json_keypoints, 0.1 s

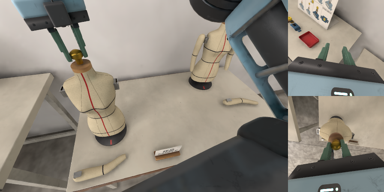R 525 30 447, 1 0 -100, 21 -98 1, 29. L 546 416 362, 76 33 -56, 39 -92 -2, 42. Base. Head -22 48. Camera 190 -29 602, 62 -25 -74, -37 -93 0
{"right": {"points": [523.7, 30.8, 567.4, 519.4, 54.3, 447.3, 529.8, 6.4, 447.6]}, "left": {"points": [455.2, 375.9, 428.3, 558.4, 387.6, 360.9, 534.5, 444.5, 362.3]}, "base": [0.0, 0.0, 0.000], "head": [-0.380, 0.838]}

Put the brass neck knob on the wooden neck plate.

{"right": {"points": [523.4, 30.6, 566.4, 529.9, 52.4, 446.4, 519.2, 8.1, 446.5]}, "left": {"points": [455.0, 376.0, 428.3, 558.3, 387.7, 360.9, 534.4, 444.6, 362.3]}, "base": [0.0, -0.1, 0.000], "head": [-0.378, 0.839]}
